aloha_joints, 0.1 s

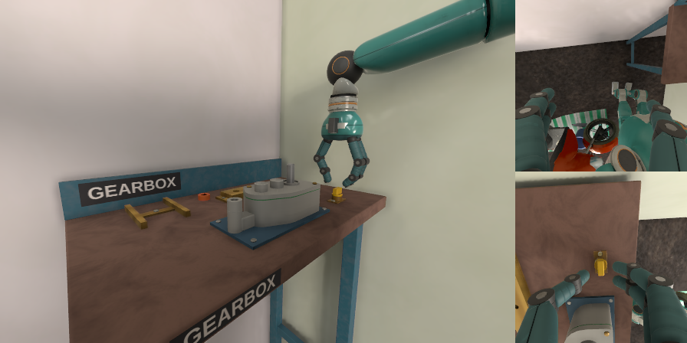R joints 100 107 -79 104 103 -79 -169, 449 -470 56, 0 0 -100, -99 -15 0, 33, tips 0 -25 146, 12 24 146, -12 24 147. L joints 37 139 17 99 -38 102 -61, 366 328 345, 0 0 -100, 0 -100 0, 126, tips 0 75 145, 12 -74 147, -12 -74 147. Torso joints 369. Base. Head -34 10. Camera 170 -53 149, 81 -56 -17, -57 -82 0
[0.653, 2.424, 0.289, 1.735, -0.668, 1.777, -1.059, 1.00, 0.000, 0.075, 0.145, 0.012, -0.074, 0.147, -0.012, -0.074, 0.147, 1.739, 1.866, -1.384, 1.808, 1.794, -1.372, -2.951, 0.26, 0.000, -0.025, 0.146, 0.012, 0.024, 0.146, -0.012, 0.024, 0.147, 0.369, 0.000, 0.000, 0.000, -0.601, 0.166]

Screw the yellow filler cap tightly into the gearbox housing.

[0.652, 2.425, 0.289, 1.734, -0.668, 1.777, -1.059, 1.00, 0.000, 0.075, 0.145, 0.012, -0.074, 0.147, -0.012, -0.074, 0.147, 1.735, 1.865, -1.385, 1.810, 1.791, -1.364, -2.948, 0.26, 0.000, -0.026, 0.146, 0.012, 0.024, 0.146, -0.012, 0.024, 0.147, 0.369, 0.000, 0.000, 0.000, -0.600, 0.166]
